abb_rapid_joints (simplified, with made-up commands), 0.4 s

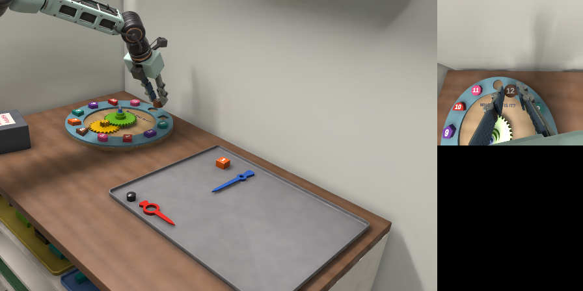R joints -11 70 -40 52 62 46 -44, 830 -26 89, 48 10 -87, 19 -98 0, 31. Torso joints 319. Base. Camera -152 -973 639, 72 51 -46, 61 -79 8
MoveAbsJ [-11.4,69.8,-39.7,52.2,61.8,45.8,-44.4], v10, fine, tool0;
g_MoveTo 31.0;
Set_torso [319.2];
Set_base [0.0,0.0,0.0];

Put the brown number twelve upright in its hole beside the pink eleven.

MoveAbsJ [-13.1,76.3,-42.0,40.8,58.9,46.4,-31.6], v150, fine, tool0;
g_MoveTo 0.4;
Set_base [0.0,-0.3,0.0];
